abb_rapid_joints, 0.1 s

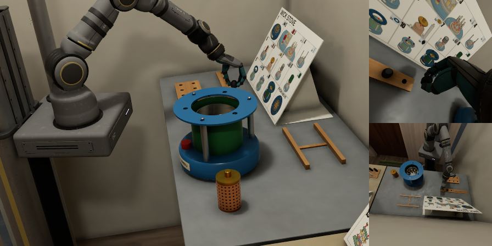R joints -37 42 4 90 -57 32 87, 510 306 92, 0 0 -100, 100 -4 0, 17, tips 12 24 104, 20 52 106, 5 54 105. Torso joints 566. Base. Camera 616 -1187 734, -17 87 -46, 98 14 -10
MoveAbsJ [-37.3,41.6,4.4,89.8,-56.6,32.3,87.3], vmax, fine, tool0;
g_MoveTo 16.8;
Set_thumb [12.4,23.6,104.3];
Set_index [20.2,52.2,106.1];
Set_middle [5.1,53.9,105.5];
Set_torso [566.0];
Set_base [0.0,0.0,0.0];

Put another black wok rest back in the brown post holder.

MoveAbsJ [-39.5,46.5,4.5,85.2,-57.4,32.1,87.9], vmax, fine, tool0;
g_MoveTo 2.1;
Set_thumb [14.3,37.2,99.9];
Set_index [19.1,43.9,103.7];
Set_middle [5.0,47.4,103.1];
Set_base [-0.2,0.1,0.0];
